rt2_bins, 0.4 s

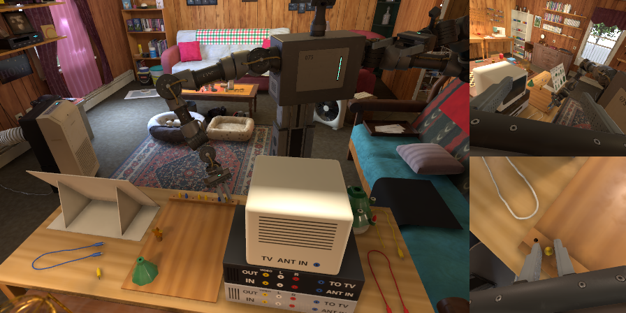R 317 -456 802, 46 27 -84, 50 -87 -1, 22. L 382 98 1392, 12 -98 -14, -99 -12 0, 110. Camera 1217 -547 1600, -83 13 -54, 17 98 -3

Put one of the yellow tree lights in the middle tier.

0 128 128 127 129 128 128 237 128 128 128 128 128 128 0
